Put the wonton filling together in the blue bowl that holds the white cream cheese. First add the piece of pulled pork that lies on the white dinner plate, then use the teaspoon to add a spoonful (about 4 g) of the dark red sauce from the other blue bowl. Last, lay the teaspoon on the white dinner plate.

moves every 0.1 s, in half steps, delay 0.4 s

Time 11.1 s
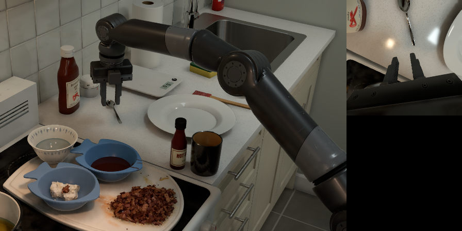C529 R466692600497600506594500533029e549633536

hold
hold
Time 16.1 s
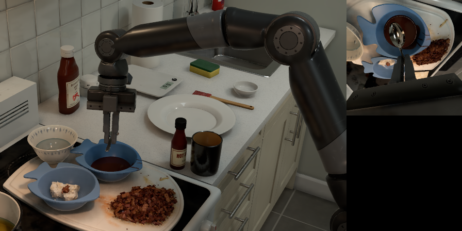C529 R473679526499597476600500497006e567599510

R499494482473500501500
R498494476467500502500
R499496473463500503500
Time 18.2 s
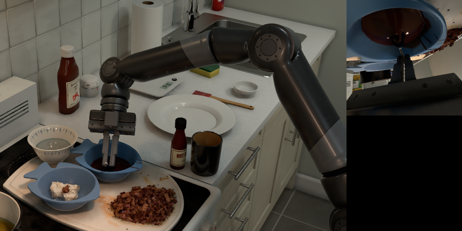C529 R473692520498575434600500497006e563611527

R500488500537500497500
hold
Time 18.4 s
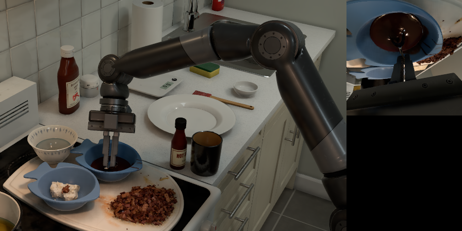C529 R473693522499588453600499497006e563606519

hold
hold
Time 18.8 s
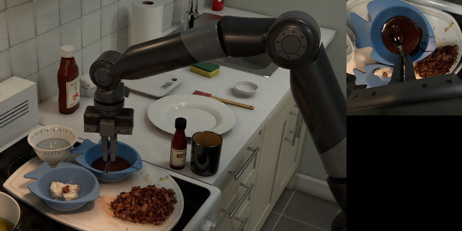C529 R473688522501600500600499497006e565596500

hold
hold
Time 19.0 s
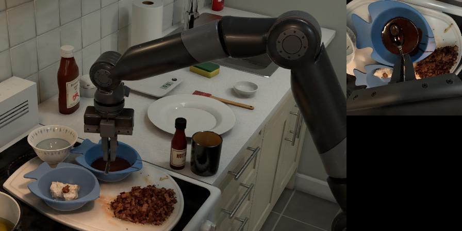C529 R473688523501600501600499497006e565596500

hold
hold
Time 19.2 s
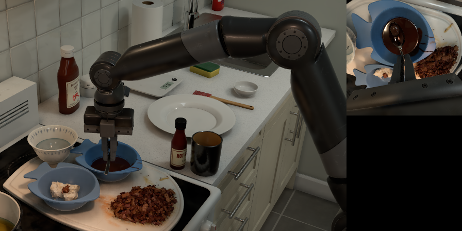C529 R473688523501600501600499497006e565596500

R488494482498500501500
R474488462496500500500
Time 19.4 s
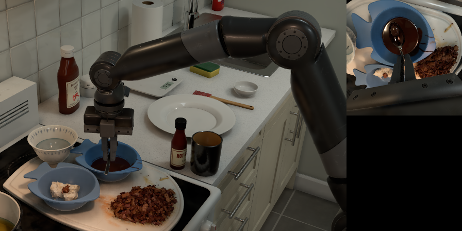C529 R473688523501600501600499497006e565596500

R462484441493500499500
R455482431491500500500
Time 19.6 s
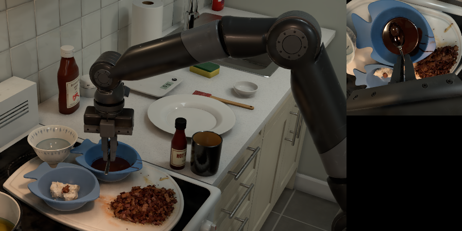C529 R473688523501600501600499497006e565596500

R456484429487500501500
R458486434480500502500
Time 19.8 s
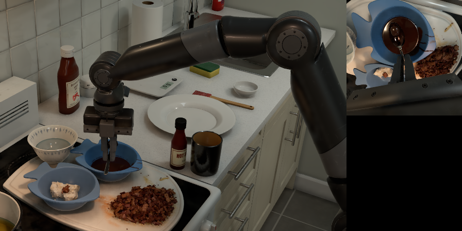C529 R472688521501600500600499497006e565596500

R459488438474500503500
R460488440468500504500
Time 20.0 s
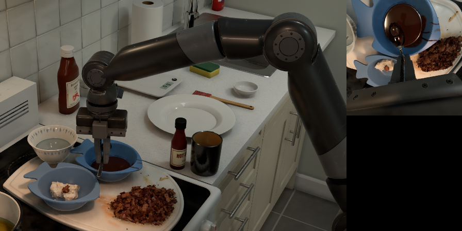C529 R468686515501600498600499497006e562597499

R462492444463500503500
R464494447463500503500
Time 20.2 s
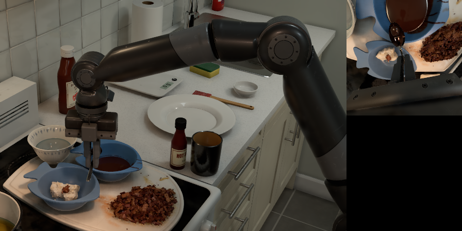C529 R463684507501600494600499497006e559598498

R470494459464500502500
R479492475465500503500
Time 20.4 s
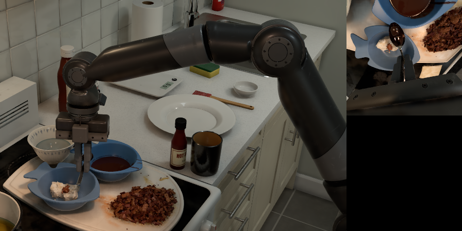C529 R459683501500599485600499497006e556601499

R488492491463500504500
R494490501463500503500
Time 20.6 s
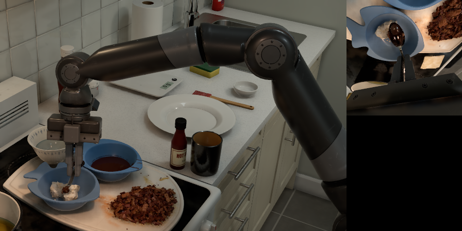C529 R455682494500596472600500497006e553604501

R498490508463500503500
R499490510464500502500
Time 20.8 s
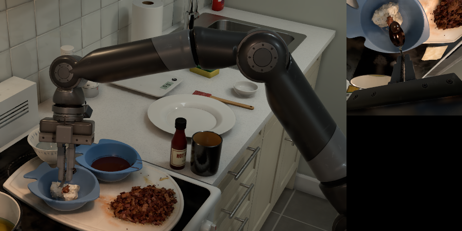C529 R452681489499591459600499497006e551607504

R500490512464500502500
R501492513464500502500
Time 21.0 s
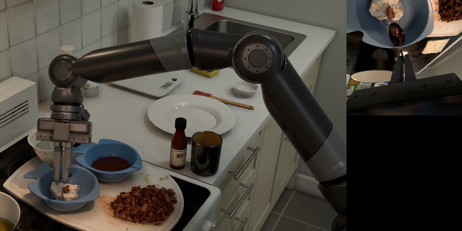C529 R450681488498585448600500497006e550610509

R502492515463500504500
R502492515465500503500
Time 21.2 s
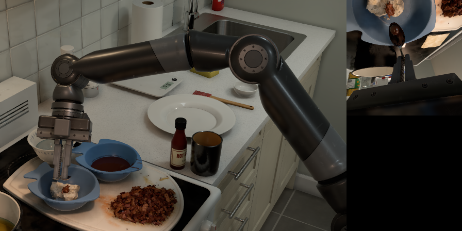C529 R450680489498579439600500497006e549613514

R502494515469500501500
R502496512475500500500
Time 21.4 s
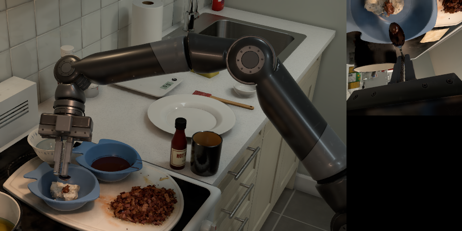C529 R450678490497568427600500497006e549616519

R502498508485500502500
hold
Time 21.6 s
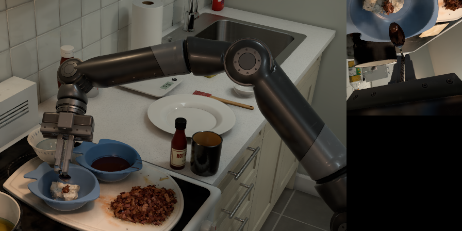C529 R450677492496558418600501496006e549620524

hold
hold
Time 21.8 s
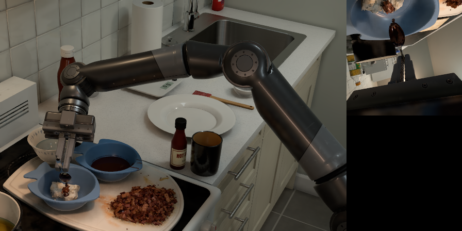C529 R450677493496550414600501496006e549624528

hold
hold
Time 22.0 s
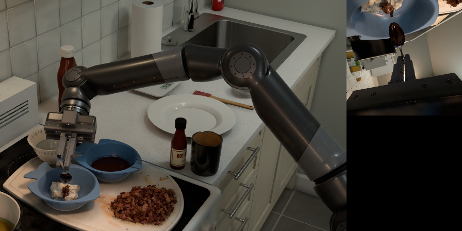C529 R450676494496542409600501496006e549626530

hold
hold
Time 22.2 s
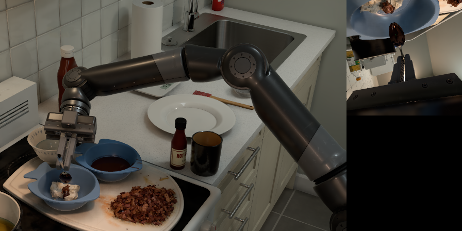C529 R450676494496542409600502496006e549626530

hold
hold
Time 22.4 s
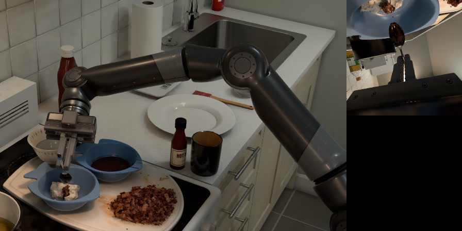C529 R450676494496542409600502496006e549626530

hold
hold
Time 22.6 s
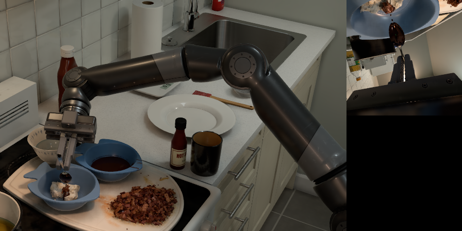C529 R450676494496542409600502496006e549626530

hold
hold
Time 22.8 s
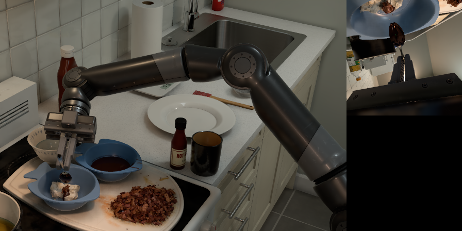C529 R450676494496542409600502496006e549626530

hold
hold
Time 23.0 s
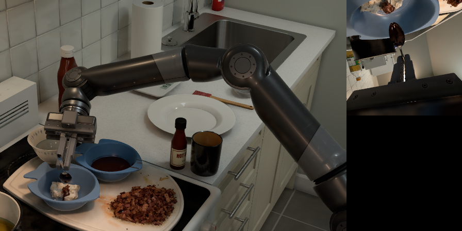C529 R450676494496542409600502496006e549626530

R500478500
R504458503
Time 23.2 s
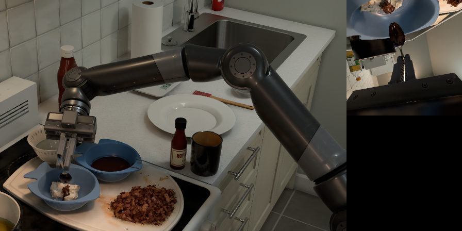C529 R450676494496542409600502496006e549626530

R521454518504500500500
R543464536511500499500
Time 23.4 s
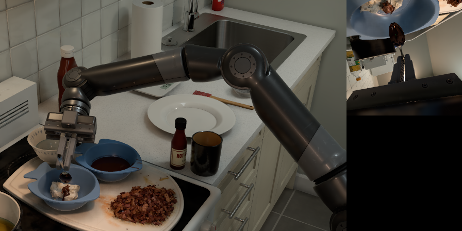C529 R450676494496542409600502496006e549626530

R562480553513500499500
R570500559515498498500
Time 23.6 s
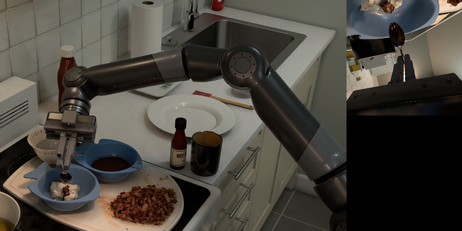C529 R450676494496542409600501496006e549626530

R568512560517498497500
R562518553515498498500
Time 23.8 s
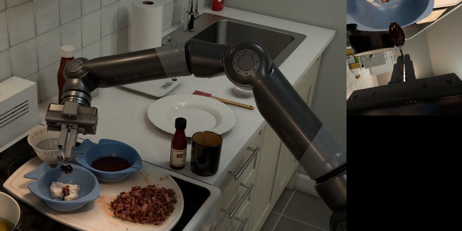C529 R452670496496543410600502496006e551623529

R545532539511500499500
R528546526
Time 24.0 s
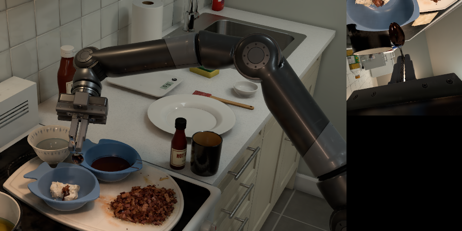C529 R458667501496547412600502496006e557618530

R512556509
R505558504
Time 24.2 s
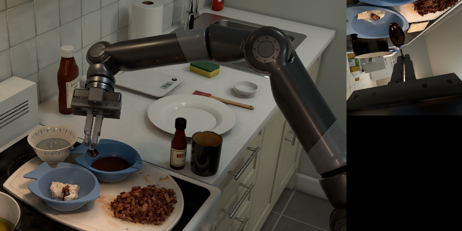C529 R465669508496553415600501496006e562614530

R500550500
R500538500
